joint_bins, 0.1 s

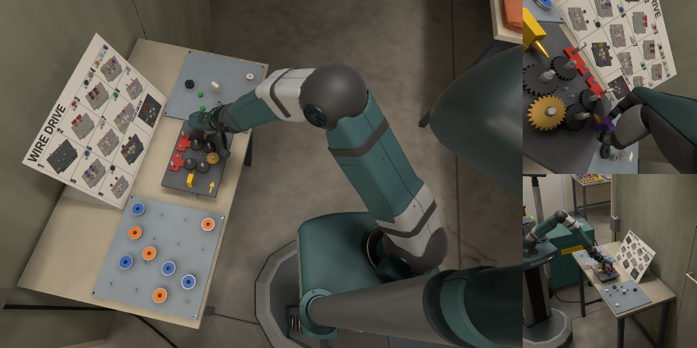R joints -48 44 104 -10 -31, 470 447 942, 33 -11 -94, 30 95 0, 10, tips 15 30 125, 15 64 126, 7 44 72. Torso joints 728. Base. Camera -61 329 1827, 39 -5 -92, -2 -100 5

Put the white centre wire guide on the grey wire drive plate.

128 125 129 129 128 52 128 119 128 128 137 128 128 128 128 128 128 128 128
